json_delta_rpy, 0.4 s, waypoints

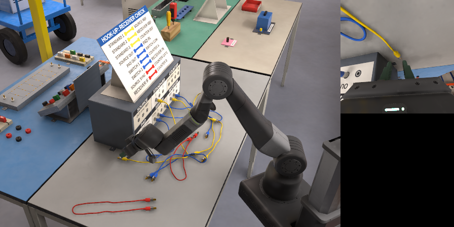R 480 518 49, 57 31 -76, -48 88 0, 30. Camera -656 863 1136, 72 -36 -60, -44 -90 0

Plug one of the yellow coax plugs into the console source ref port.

{"arm": {"position": {"x": 4.6, "y": 4.1, "z": -29.8}, "grip": 0.36}}
